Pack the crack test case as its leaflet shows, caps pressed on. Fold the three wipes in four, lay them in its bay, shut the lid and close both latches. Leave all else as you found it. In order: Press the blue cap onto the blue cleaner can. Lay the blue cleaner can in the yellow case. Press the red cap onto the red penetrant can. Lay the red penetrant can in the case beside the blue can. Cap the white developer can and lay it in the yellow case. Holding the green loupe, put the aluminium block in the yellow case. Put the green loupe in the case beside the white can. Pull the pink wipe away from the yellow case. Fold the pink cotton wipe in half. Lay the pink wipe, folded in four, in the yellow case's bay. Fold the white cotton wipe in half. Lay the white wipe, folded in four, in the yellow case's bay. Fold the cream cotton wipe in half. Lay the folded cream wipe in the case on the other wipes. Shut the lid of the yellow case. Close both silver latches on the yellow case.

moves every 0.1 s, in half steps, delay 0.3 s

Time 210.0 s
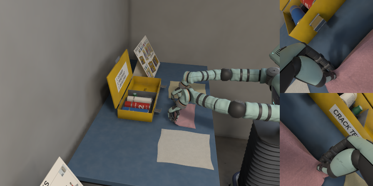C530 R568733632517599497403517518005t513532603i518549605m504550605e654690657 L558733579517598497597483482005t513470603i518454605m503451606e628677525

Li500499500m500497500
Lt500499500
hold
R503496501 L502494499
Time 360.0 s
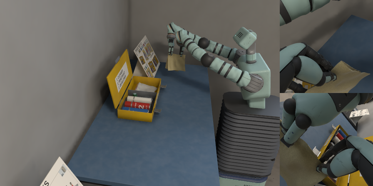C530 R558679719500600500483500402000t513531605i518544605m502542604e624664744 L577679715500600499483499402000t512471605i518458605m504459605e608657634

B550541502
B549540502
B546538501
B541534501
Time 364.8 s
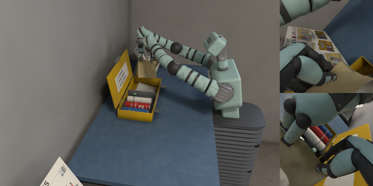C530 R506679688500600500484500401000t513531605i518544605m502541604e573664715 L525679685500600499484499401000t512471605i518458605m504459605e557656604

R507516505 L506518504502500499500e494528505
R509524509502502499500 L506524508e496530506
R508530512 L507530510503502501500
R507532514503500501500 L508532512504502500500
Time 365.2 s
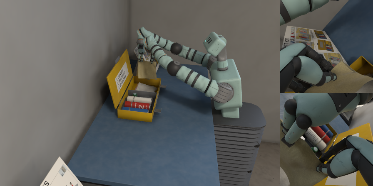C530 R506682689500600500484500401000t513531605i518544605m502542604e573667718 L526682686500600500484500401000t512471605i518458605m504459605e556659604

R509532513504500500500 L508532512506500499500
R508532512506500499500 L507532510506500499500
R505530511508500498500 L506532508508500498500
R504530507510500497500 L505530506511500499500
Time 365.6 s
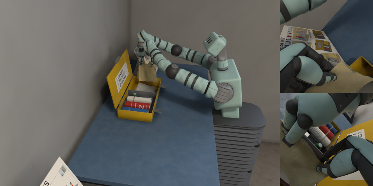C530 R507689693500600502483502401000t513531605i518544605m502542604e575672723 L527689689501600503483503402000t512471605i518458605m504459605e554664604

R504530503513500498500 L503528501513500498500
R504528494513500498500 L503528492513500498500
R502526486513500498500 L502528486513500498500
R501526479513500498500 L500526478513500498500
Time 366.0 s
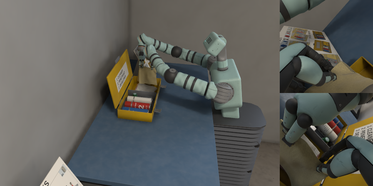C530 R508697695502599510483510402000t513531605i518544605m502541604e576676724 L527697692502600510483510402000t512471605i518458605m504459605e552671601

R499524476511500499500 L497524472512500496500
R497522472508500498500 L497524470510500497500
R498524470508500498500 L498524470508500498500
R498524470506500499500 L498524470e493522468
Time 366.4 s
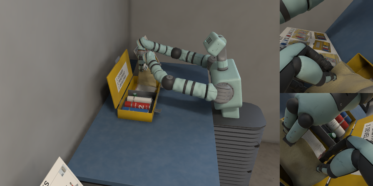C530 R507703692503598519483519403000t513531605i518544605m502541604e574678723 L527703688503598519483519403000t512471605i518458605m504459605e548678592

R498522470 L498524470502500499500
R498522470 L498524470
R498524470 L497522472
R497524472498500501500 L497522470497500499500
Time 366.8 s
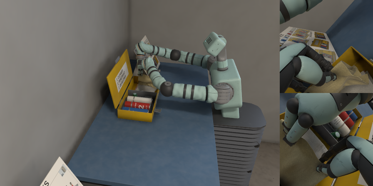C530 R506709686504597523483523404000t513531605i518544605m502541604e572680719 L526709682504597523484523404000t512471605i518458605m504458605e546684584

R497524472496500502500 L498524470496500500500
R499522471496500502500 L497524472
R499522471496500502500 L499524471496502500500
R499522471494500501500 L498522470494502501500
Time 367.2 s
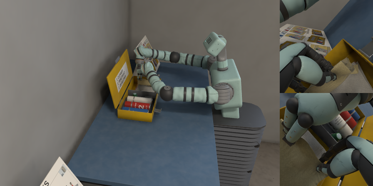C530 R505715680504598522484522404000t513531605i518544605m502541604e571684716 L524715676504598521484522404000t512471605i518458605m504458605e545687578

R497522472492502502500 L497522470492500502500
R497522472492500502500 L497522472492500502500
R498522474492500502500 L498520474492500502500
R500518478492500502500 L499518476492500502500
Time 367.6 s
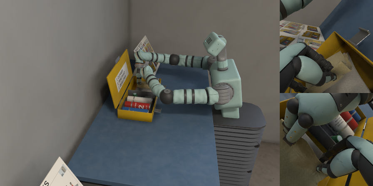C530 R504721673503598517483518403000t513531605i518544605m502541604e570688714 L523721669503598517483517403000t512471605i518458605m504459605e545690574

R500514482493500504500 L500514482494500501500
R501508488495500503500 L501508488496500500500
R502504495 L501504493496500502500
R503500496
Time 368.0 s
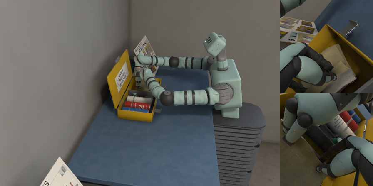C530 R503726668502599512483512402000t513532605i518544605m502541604e570692712 L522726665502599512483512402000t512471605i518458605m504459605e545691571

R504498498
hold
hold
hold
